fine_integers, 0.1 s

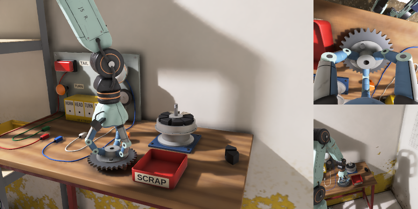R 311 -103 32, 0 0 -100, 0 100 0, 34, tips 0 -25 133, 22 13 133, -22 13 133. Camera -100 -648 365, 71 65 -28, 67 -74 -1
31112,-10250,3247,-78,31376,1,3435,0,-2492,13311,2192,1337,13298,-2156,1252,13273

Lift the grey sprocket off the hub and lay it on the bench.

31110,-10276,3050,-78,31400,9,3835,0,-2892,13311,2492,1437,13298,-2456,1352,13273
